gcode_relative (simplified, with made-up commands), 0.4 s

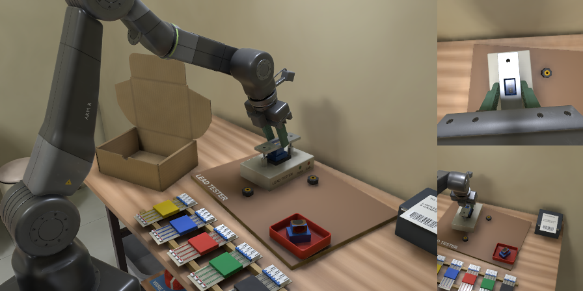R 594 -244 112, 35 -11 -93, -31 -95 0, 39. Camera -302 -662 573, 75 50 -43, 54 -84 -5

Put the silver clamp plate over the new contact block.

G91 G1 X-0.9 Y-0.4 Z-1.4 A0.0 B0.0 C0.0 S33.1
